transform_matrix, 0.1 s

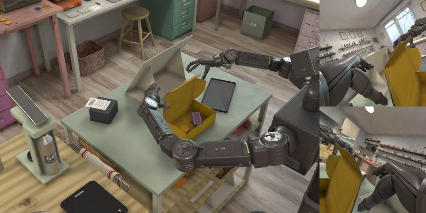R 663 -115 1018, 21 61 -77, 66 49 57, 78, tips 13 -7 104, 17 82 106, 4 86 105, -10 86 102, -23 85 87. L 671 153 1018, 19 -61 -77, -63 52 -57, 78, tips 13 7 104, 18 -81 107, 4 -86 105, -10 -86 102, -24 -85 87. Base. Camera -224 1139 2027, 52 -58 -62, -74 -68 1
right matrix: -0.725 0.655 0.214 0.663 0.625 0.493 0.606 -0.115 0.291 0.572 -0.767 1.018; gripper: 0.078; thumb: 0.013 -0.007 0.104; index: 0.017 0.082 0.106; middle: 0.004 0.086 0.105; ring: -0.010 0.086 0.102; little: -0.023 0.085 0.087
left matrix: -0.748 -0.635 0.193 0.671 -0.598 0.519 -0.610 0.153 0.287 -0.572 -0.768 1.018; gripper: 0.078; thumb: 0.013 0.007 0.104; index: 0.018 -0.081 0.107; middle: 0.004 -0.086 0.105; ring: -0.010 -0.086 0.102; little: -0.024 -0.085 0.087
base: 0.000 0.000 0.000

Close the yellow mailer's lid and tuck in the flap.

right matrix: -0.728 0.648 0.223 0.647 0.625 0.494 0.605 -0.100 0.282 0.580 -0.764 1.018; index: 0.017 0.085 0.105; little: -0.023 0.085 0.088
left matrix: -0.749 -0.632 0.198 0.654 -0.599 0.518 -0.611 0.139 0.283 -0.576 -0.767 1.017; gripper: 0.077; thumb: 0.012 0.007 0.105; index: 0.018 -0.085 0.105; little: -0.024 -0.086 0.087
